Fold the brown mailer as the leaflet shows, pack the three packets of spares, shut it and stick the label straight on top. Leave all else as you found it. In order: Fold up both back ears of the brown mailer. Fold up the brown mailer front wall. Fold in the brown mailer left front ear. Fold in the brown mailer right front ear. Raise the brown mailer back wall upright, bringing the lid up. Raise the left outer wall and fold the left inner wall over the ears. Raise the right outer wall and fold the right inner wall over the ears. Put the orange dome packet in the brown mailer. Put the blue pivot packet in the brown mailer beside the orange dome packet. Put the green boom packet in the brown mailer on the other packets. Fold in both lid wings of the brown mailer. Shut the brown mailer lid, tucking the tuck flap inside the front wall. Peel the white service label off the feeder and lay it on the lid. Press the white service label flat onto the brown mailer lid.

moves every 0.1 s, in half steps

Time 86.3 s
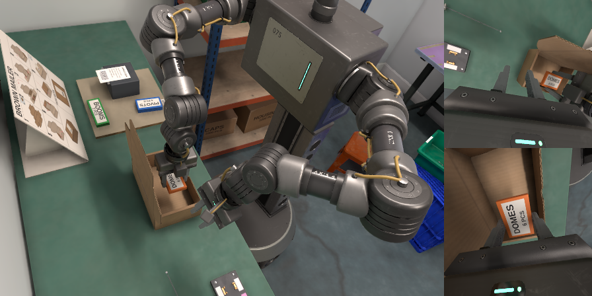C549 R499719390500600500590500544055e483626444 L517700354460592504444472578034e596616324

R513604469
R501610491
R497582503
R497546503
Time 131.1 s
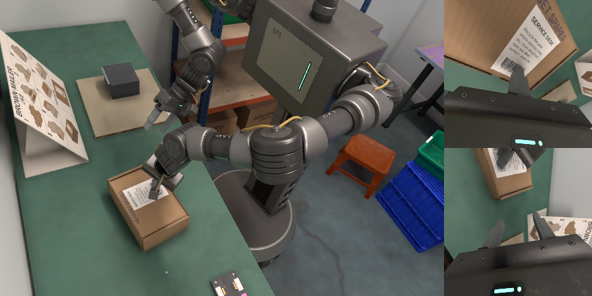C549 R479697423451579463437438452060e474596462 L484724392477595522415470542000e549626354

L500500500
L500484500
R499500498 L509460489
L527432466e535440470
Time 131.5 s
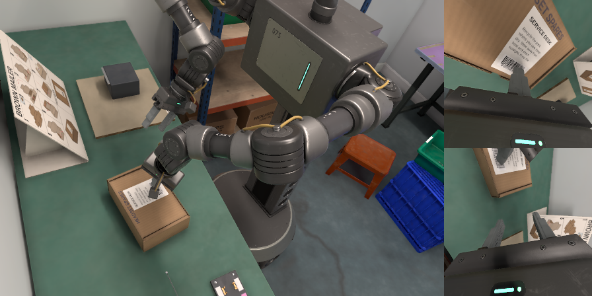C549 R477696425451579463437439452060e474596463 L485721391477595522414470542000e550624353

L546422446500500500540
L559430434500500500540
L566446427500500500540
L566454423502500499538
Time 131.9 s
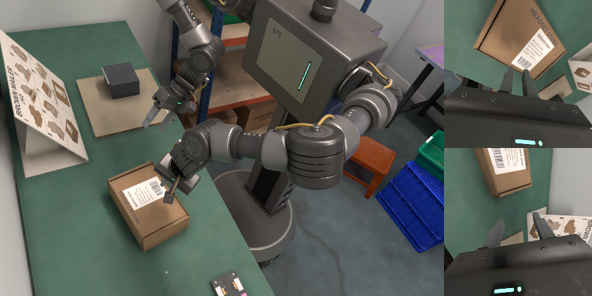C549 R478696425451579463437438452060e474596463 L496706378477595521415470542026e564612342

L568458422
L571458424499502498500e582462460
L558464438
L530480470
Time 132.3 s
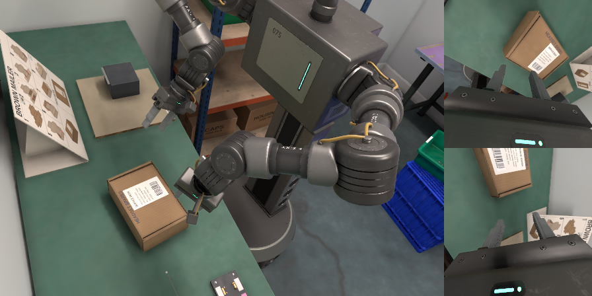C549 R478696425451579463437438452060e474596463 L510698363477595522415470543050e581605333

hold
hold
hold
hold
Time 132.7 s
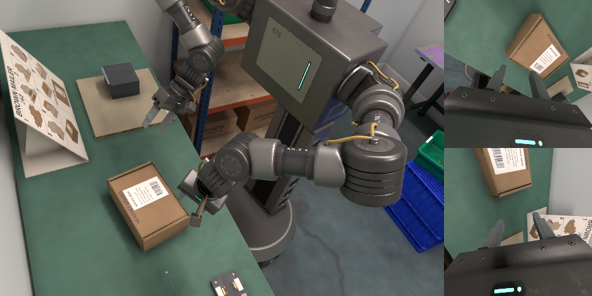C549 R477696425451579463437439452060e474596463 L511697362478595522415470543050e582604333

hold
R504498499 L503498501
L501496502
hold
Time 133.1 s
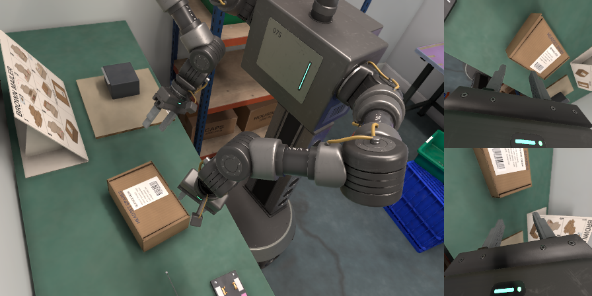C549 R478696424451579463437438452060e474596463 L511697362478595522415470543050e582604333

L501500502
hold
hold
hold
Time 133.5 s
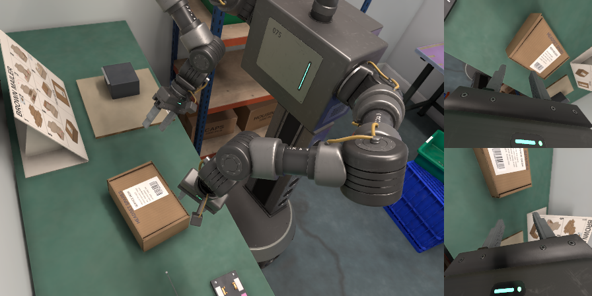C549 R478696425451579463437438452060e474596463 L511697362478595522415470543050e582604333

hold
hold
hold
hold
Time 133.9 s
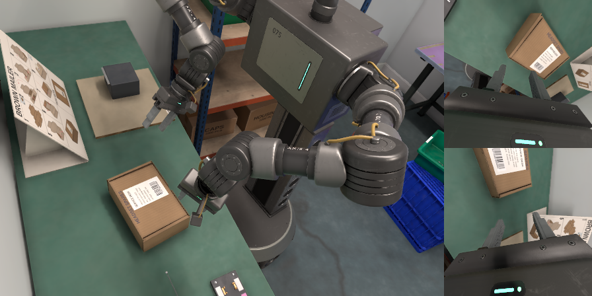C549 R478696425451579463437438452060e474596463 L511697362478595522415470543050e582604333

done
